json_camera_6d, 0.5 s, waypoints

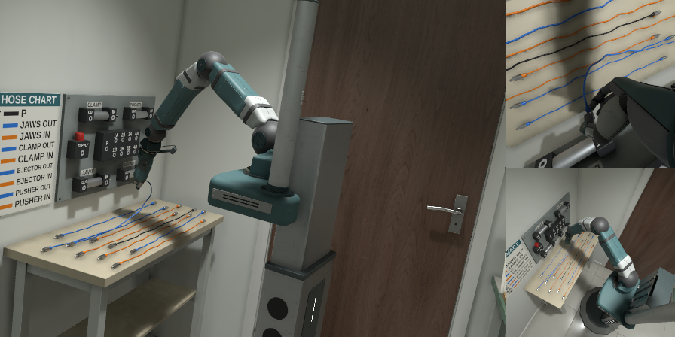R -436 48 1973, -31 39 87, -29 83 -47, 0, tips 17 34 107, 19 57 109, 6 36 72. Base. Camera 602, 15 -97 -18
{"arm": {"position": [-0.436, 0.048, 1.973], "rotation": [0.904, 0.402, 0.147, -0.292, 0.831, -0.474], "gripper": 0.000, "thumb": [0.017, 0.034, 0.107], "index": [0.019, 0.057, 0.109], "middle": [0.006, 0.036, 0.072]}, "base": [0.000, 0.000, 0.000]}

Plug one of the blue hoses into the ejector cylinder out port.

{"arm": {"position": [-0.461, 0.045, 1.982], "rotation": [0.872, 0.431, 0.233, -0.309, 0.853, -0.420], "gripper": 0.000, "thumb": [0.019, 0.042, 0.102], "index": [0.020, 0.048, 0.103], "middle": [0.006, 0.037, 0.072]}, "base": [0.000, 0.000, 0.000]}
